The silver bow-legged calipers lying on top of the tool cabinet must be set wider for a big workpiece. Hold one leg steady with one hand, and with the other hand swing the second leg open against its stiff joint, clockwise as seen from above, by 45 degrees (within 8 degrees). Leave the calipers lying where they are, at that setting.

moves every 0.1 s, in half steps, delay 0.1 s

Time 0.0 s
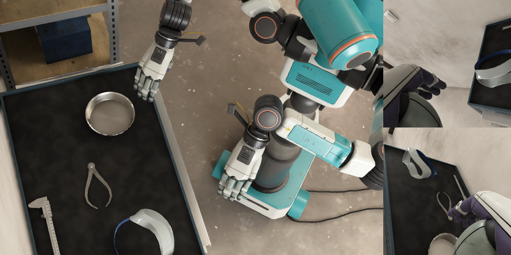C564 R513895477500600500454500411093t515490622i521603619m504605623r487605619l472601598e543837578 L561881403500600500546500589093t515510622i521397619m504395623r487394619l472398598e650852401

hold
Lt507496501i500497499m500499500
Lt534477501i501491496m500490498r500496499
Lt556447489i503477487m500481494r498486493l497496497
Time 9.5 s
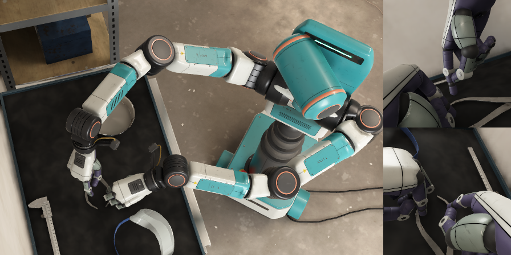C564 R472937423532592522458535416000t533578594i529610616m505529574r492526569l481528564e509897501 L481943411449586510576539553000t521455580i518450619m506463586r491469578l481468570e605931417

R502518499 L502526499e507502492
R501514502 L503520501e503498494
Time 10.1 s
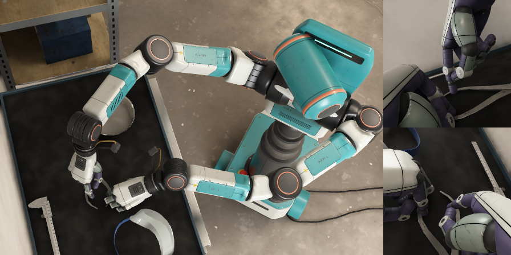C564 R472941423532592522458535416000t533578594i529610616m505529574r492526569l481528564e509898502 L482947411448585510575540552000t521455580i518449620m506463586r491469578l481468570e606931416

hold
R499500498 Li500503499
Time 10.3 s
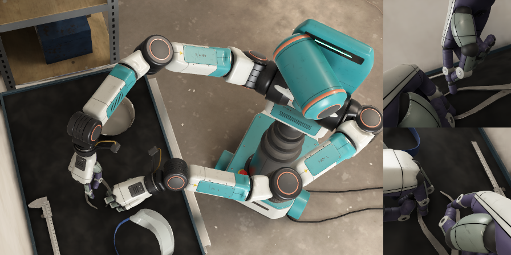C564 R472941423532592522458535416000t533578594i529610616m505529574r492526569l481528564e509898502 L481947411448585510575540552000t521455580i518448620m506463586r491469578l481468570e606931416

R499506498 L500514500
R499516498 L503520501i500504499e504502495
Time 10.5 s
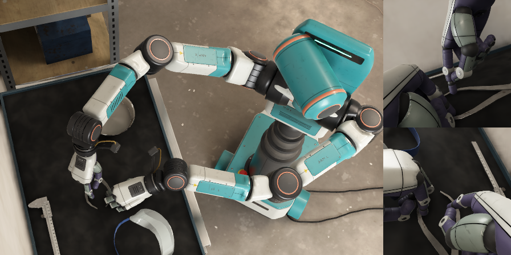C564 R472941423532592522458534416000t533578594i529610616m505529574r492526569l481528564e509899502 L481947411448585510575540552000t521455580i518448620m506463586r491469578l481468570e606931416

R494518497 L507522500e507500489
R484512493 L511522499i500504499e513500486
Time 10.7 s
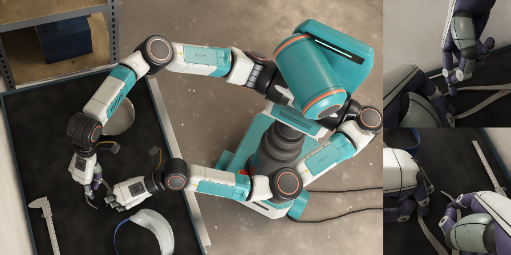C564 R472943423532592522458534416000t533578594i529610616m505529574r492526569l481528564e508899502 L482947411448585510575540552000t521455580i517446621m506463586r491469578l481468570e607930415

R479512491500504500500 L512520498e514500485
R478512494502508499500 L511520496e511496487
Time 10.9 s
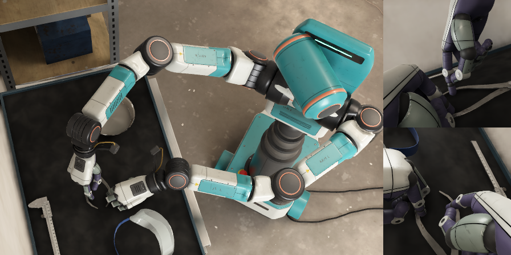C564 R470943422531593521458533416000t533578594i531606617m505529574r492526569l481528564e508900500 L483948412448585510575541552000t521455580i517443621m506463586r491469578l481468570e608930413

R476510498503512498500i498506498 L509520495i501510497e508494491
R472510500504516500500 Li502513496e506494494
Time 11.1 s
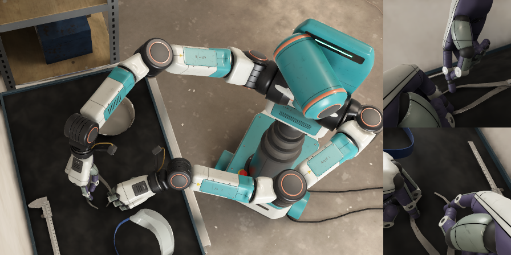C564 R469943421533593519456533416000t533578594i534602618m505529574r492526569l481528564e508900499 L484948412448585510575541552000t521455580i516440622m506463586r491469578l481468570e609928412

R467510503503520501500i494509498 L503518494i502515496
R465510504503524501500i493511497 Li502517495e505494497
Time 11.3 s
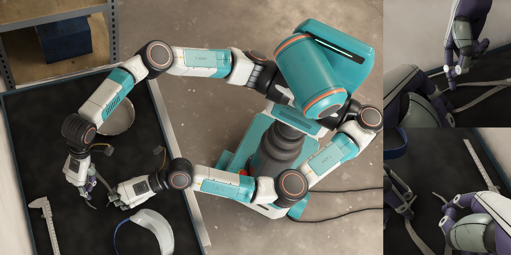C564 R467943421534592518452533419000t533578594i535601618m505529574r492526569l481528564e509900498 L484948412448585510575541552000t521455580i516439622m506463586r491469578l481468570e610928412

R464508505504524500500i491512496 Li503519494
R464508509505524501500i490513496 L502518492i503520494e503492498
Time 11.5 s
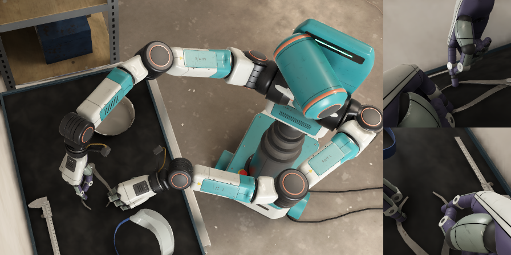C564 R465943421535592515447533422000t533578594i535600619m505529574r492526569l481528564e509900497 L484948412448585510575541552000t521455580i516439622m506463586r491469578l481468570e610926412

R465510511505526501500i490514495 Li503521493e503492498
R465510515504526502500i490515494 L502518492i503522493
